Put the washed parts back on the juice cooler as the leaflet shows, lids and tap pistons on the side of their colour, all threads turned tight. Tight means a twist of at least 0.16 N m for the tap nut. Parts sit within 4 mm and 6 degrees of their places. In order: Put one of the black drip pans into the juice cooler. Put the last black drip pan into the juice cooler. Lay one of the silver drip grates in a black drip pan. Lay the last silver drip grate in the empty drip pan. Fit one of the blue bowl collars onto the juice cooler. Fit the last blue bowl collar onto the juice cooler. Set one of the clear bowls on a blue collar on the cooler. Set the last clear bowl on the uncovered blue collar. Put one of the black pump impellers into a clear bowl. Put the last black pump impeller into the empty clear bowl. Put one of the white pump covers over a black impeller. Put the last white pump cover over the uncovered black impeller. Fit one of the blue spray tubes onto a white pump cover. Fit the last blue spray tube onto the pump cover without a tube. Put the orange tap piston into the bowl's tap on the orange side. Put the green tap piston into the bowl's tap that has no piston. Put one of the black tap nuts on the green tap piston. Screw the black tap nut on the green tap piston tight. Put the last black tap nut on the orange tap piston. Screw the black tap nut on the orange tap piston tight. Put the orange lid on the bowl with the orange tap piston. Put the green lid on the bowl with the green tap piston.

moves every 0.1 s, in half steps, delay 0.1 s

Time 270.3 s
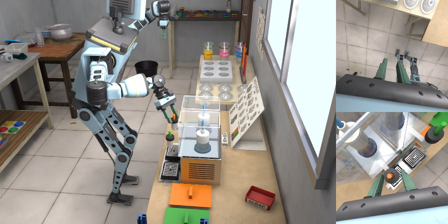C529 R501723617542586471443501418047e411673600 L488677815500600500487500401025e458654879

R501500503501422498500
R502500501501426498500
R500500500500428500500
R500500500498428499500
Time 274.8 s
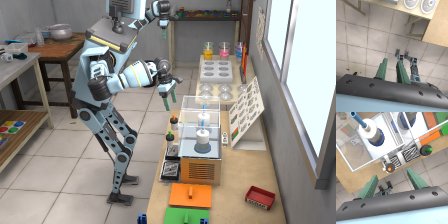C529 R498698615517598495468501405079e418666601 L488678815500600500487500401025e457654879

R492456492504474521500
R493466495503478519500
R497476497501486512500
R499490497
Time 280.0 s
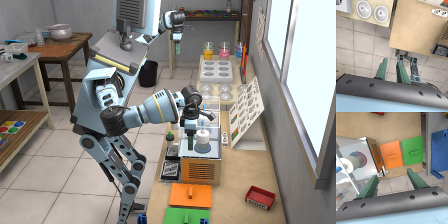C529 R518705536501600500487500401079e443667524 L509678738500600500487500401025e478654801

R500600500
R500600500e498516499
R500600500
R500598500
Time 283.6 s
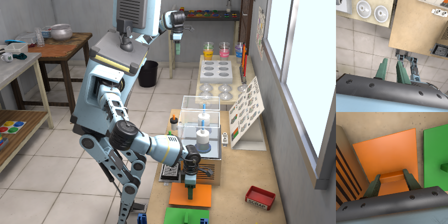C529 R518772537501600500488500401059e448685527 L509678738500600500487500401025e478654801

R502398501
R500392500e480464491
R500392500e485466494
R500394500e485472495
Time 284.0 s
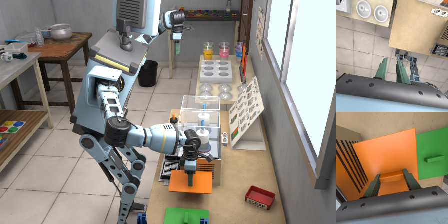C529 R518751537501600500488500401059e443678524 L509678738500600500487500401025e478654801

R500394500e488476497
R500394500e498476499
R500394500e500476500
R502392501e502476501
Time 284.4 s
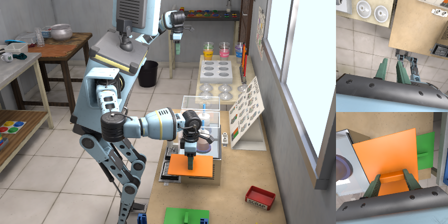C529 R518727536501600500488500401059e441672524 L509678738500600500487500401025e478654801

R502394501e512476503
R500394500e515472505
R501394503
R504404511
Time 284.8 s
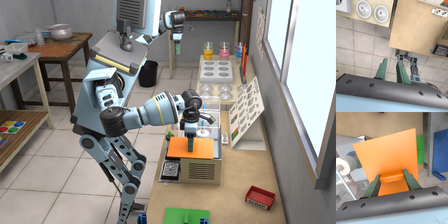C529 R517704536501600500488500401059e443666524 L509678738500600500487500401025e478654801

R507418523
R516438553
R523456582
R527474597e545470522 Le500500500
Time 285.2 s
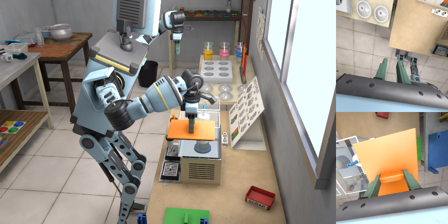C529 R519685543501600500488500401059e449661527 L509677738500600500487500401025e478654801

R529484602e543466526
R529488602503502499500e548468530
R529490602e546464534
R529488602e552464541
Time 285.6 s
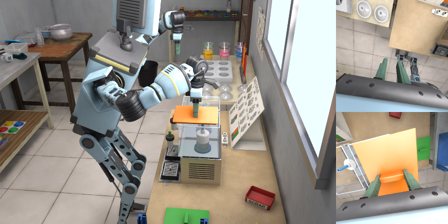C529 R525681565501600500487500401059e460654533 L509678738500600500487500401025e478654801

R529488602e555474544
R527492602e561480551
R528494600e557480554
R527510597e555486555
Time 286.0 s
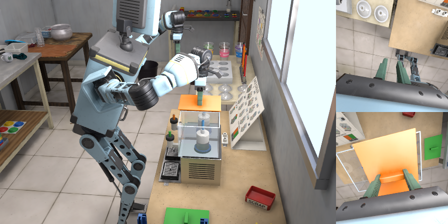C529 R531679588501600500487501401059e472648543 L509678738500600500487500401025e478654801

R526530590e548496550
R519544561e535514531
R510546533e519518513
R501530512
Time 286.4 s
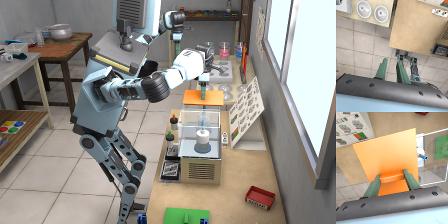C529 R536684606501600500487501401059e483647553 L509678738500600500487500401025e478654801

hold
hold
R500500500
hold
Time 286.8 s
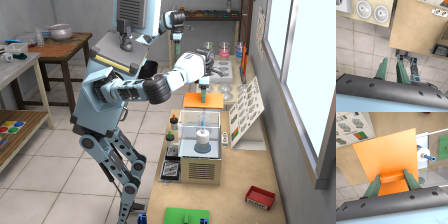C529 R537688608501600501487501401059e483649553 L509677738500600500487500401025e479654801

hold
R494502513
R487508525497498501500
R486514527
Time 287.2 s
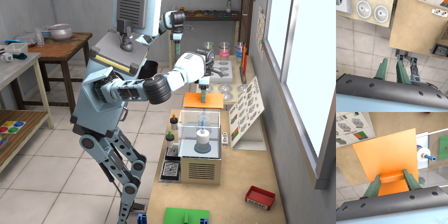C529 R536689609501600501487501401059e484649553 L509677738500600500487500401025e479654801

R491516520
R496520509
R499520502
hold
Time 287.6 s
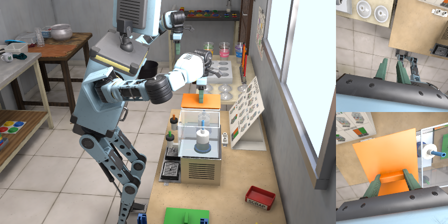C529 R534692613501600500488500401059e485650555 L509678738500600500487500401025e479654801

R500502500
hold
hold
R500502500500500500515
hold
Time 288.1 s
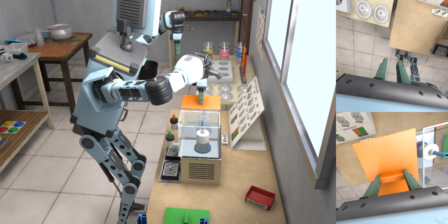C529 R534694613501600500488500401060e485650554 L509678738500600500487500401025e479654801

hold
hold
R500486500
R500460500
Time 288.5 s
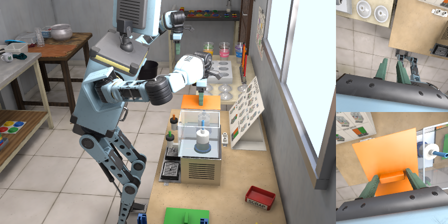C529 R534694613501600500488500401074e485651554 L509678738500600500487500401025e479654801

R499442488
R494436469
R488446444500500500506e468480473
R484464418e456490456
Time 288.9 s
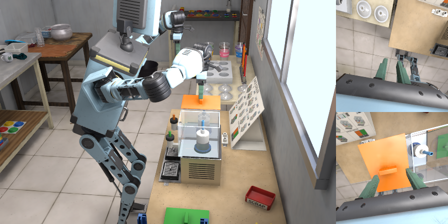C529 R533682609501600500488500401076e483647554 L509678738500600500487500401025e479654801

R479488403e449506447
R479508399e446522443
R480518402e445524447
R479522403
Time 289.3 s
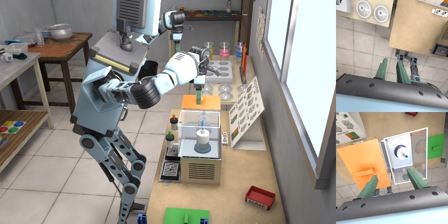C529 R529680587501600500488500401080e473648543 L509678738500600500487500401025e478654801

R477522403
R478522401
R480524402
R480524402
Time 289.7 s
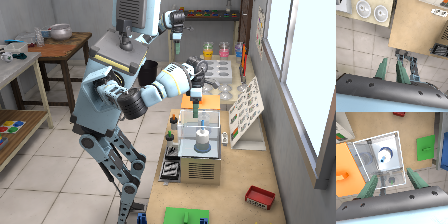C529 R524685566501600500488500401080e460654533 L509677738500600500487500401025e478654801

R480522402e451516476
R480522402e454514480
R479524403e455516482
R479526403
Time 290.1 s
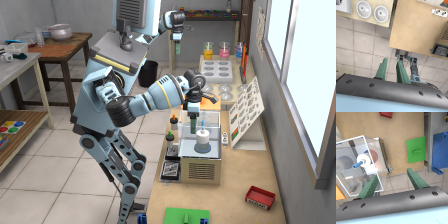C529 R520690544501600500488500401080e449658527 L509678738500600500487500401025e478654801

R481532409
R484550423
R486568437
R490582449
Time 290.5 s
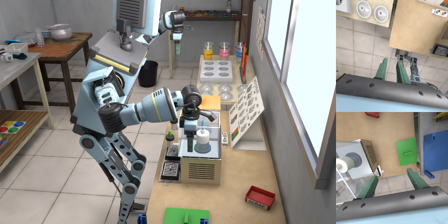C529 R516699525501600500488500401080e442663524 L509678738500600500487500401025e478654801

R492590455
R493592457
R492594459
R490594458
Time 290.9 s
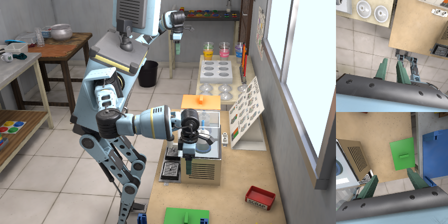C529 R515719515501600500488500401080e438668523 L509678738500600500487500401025e478654801

R491592457e503512499
R491592457
R493590457
R491592457
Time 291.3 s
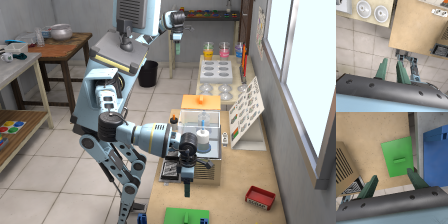C529 R513740505500600500488500401080e438672523 L509678738500600500487500401025e478654801

R493584462
R494568469
R495542481
R497516492
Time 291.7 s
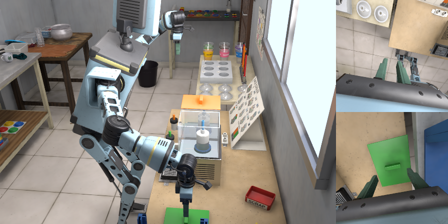C529 R511757498500600500488500401080e443677524 L509678738500600500487500401025e478654801

hold
R500500500500502500500
hold
hold
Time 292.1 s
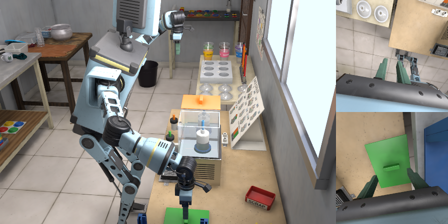C529 R511758497501600500487500401080e443678524 L509678738500600500487500401025e478654801

R499520502
R498542504
R501556503501500498500
R501558503
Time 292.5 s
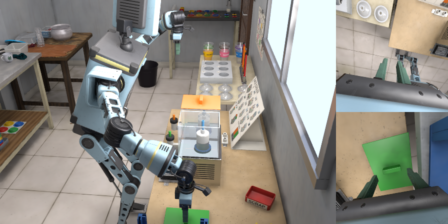C529 R511764498501600500487500401080e445680525 L509678738500600500487500401025e478654801

R499546502
R500530500e515508506
R501518498
R500510500
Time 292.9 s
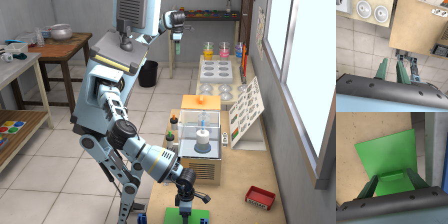C529 R511773498501600501487501401080e448684526 L509677738501600500487500401025e478654801

hold
hold
hold
R500500500500500500460
R500500500500500500460
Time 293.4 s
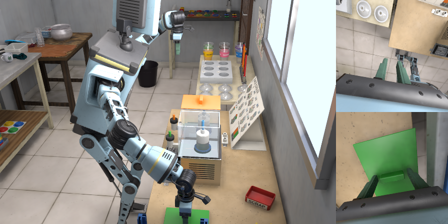C529 R511774498501600501487501401080e448684527 L509678738500600500487500401025e478654801

R500500500500500500460
R500500500500500500460
R500500500500500500490
R500500500500500500490
R499486502500500500490
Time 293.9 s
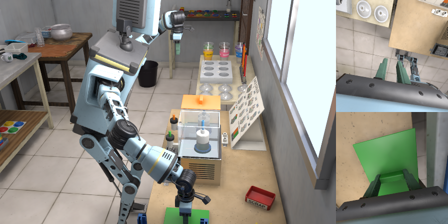C529 R511774498501600501487501401059e448684527 L509678738500600500487500401025e478654801

R500460504
R504430511
R508408521
R510398531
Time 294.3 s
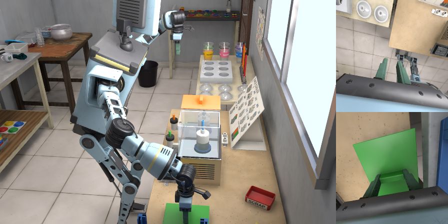C529 R512766499502600500487501401059e445681525 L509677738500600500487500401025e478654801

R510396533
R510398531
R510398531e491470496
R510398533
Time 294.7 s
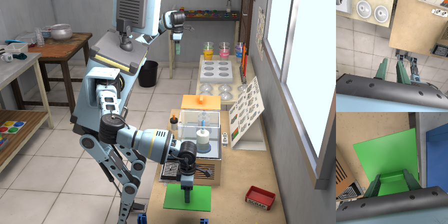C529 R514743506502600500487500401059e439674523 L509678738500600500487500401025e478654801

R510398533
R510398531
R510398531
R510398531
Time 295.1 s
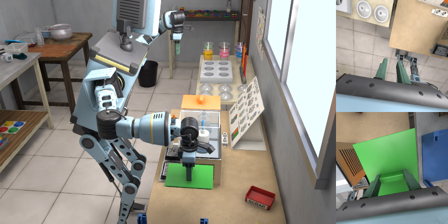C529 R515721512502600500487500401059e438669523 L509677738500600500487500401025e478654801

R510398533
R512404536e525470507
R514412543e526468511
R519426556e529468513
